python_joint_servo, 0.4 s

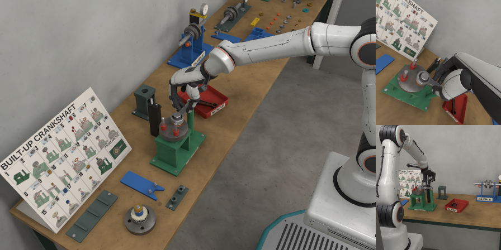R joints -2 16 103 -10 27 0, 712 33 199, 1 3 -100, 100 -4 0, 13, tips 21 47 176, 34 82 178, 9 81 178, -15 61 79, -31 59 72. Torso joints 485. Base. Camera 234 864 1111, 33 -60 -73, -87 -49 0
arm.servo_j([-0.027, 0.273, 1.806, -0.171, 0.473, -0.004])
arm.gripper.move(0.013)
arm.move_thumb(0.021, 0.047, 0.176)
arm.move_index(0.034, 0.082, 0.178)
arm.move_middle(0.009, 0.081, 0.178)
arm.move_ring(-0.015, 0.061, 0.079)
arm.move_little(-0.031, 0.059, 0.072)
torso.move(0.485)
base.move(0.000, 0.000, 0.000)

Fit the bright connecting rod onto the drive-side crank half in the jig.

arm.servo_j([-0.025, 0.275, 1.808, -0.166, 0.467, -0.007])
arm.gripper.move(0.000)
arm.move_thumb(0.026, 0.081, 0.163)
arm.move_index(0.030, 0.064, 0.171)
arm.move_middle(0.008, 0.064, 0.170)
arm.move_little(-0.030, 0.059, 0.073)
